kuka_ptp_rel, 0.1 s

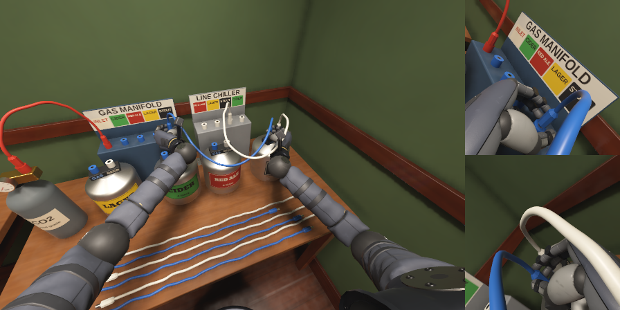R joints 21 34 -25 102 -33 -59 150, 669 -341 265, 97 16 -17, 17 -98 5, 9, tips 16 35 124, 25 60 126, 5 60 126, -10 43 56, -22 42 51. L joints 54 0 -52 56 -38 -66 159, 799 65 266, 94 -24 -25, -26 -96 -5, 23, tips 15 -28 124, 24 -66 126, 6 -66 125, -10 -40 66, -21 -39 59. Torso joints 705. Base. Camera 130 -23 683, 71 -20 -68, -27 -96 0

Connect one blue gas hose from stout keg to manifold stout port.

R: GRIP(0.2)
L: PTP_REL {A1 -0.05, A2 0.44, A3 1.09, A4 1.67, A5 1.37, A6 -0.38, A7 -1.03}
L: GRIP(23.6)
